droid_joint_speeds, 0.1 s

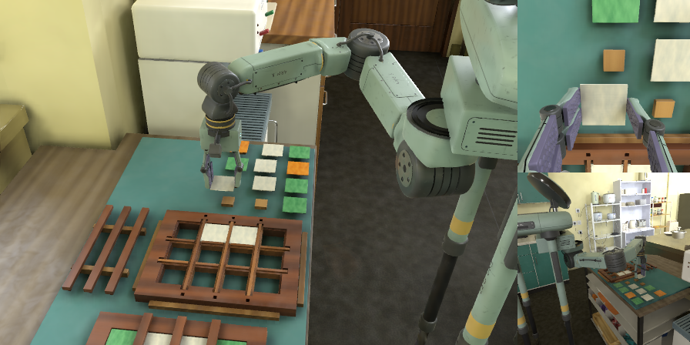R joints 73 99 -85 114 -79 91 -52, 655 -113 827, 0 0 -100, -100 -7 0, 54. Torso joints 583. Base. Camera 401 808 1557, 15 -79 -60, -98 -18 0

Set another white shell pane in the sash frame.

[-0.55, 0.05, -0.05, -0.04, 0.03, -0.06, 0.50, 0.58, 0.000, 0.000, 0.000, 0.00]
